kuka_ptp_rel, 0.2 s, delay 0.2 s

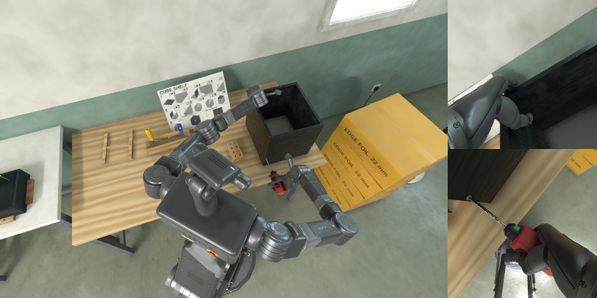R joints 52 47 -78 93 85 -68 84, 369 -139 821, -54 65 -53, 47 -29 -83, 0, tips 19 38 119, 20 51 121, 5 31 98, -10 35 107, -24 47 100. L joints 74 0 -52 38 6 -72 77, 742 121 1022, 28 -1 -96, -74 -64 -22, 47, tips 15 -16 125, 22 -77 125, 3 -79 125, -12 -79 121, -27 -80 110. Torso joints 357. Base. Camera -169 -157 2033, 45 25 -86, 46 -89 -2

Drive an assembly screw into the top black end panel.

L: GRIP(32.1)
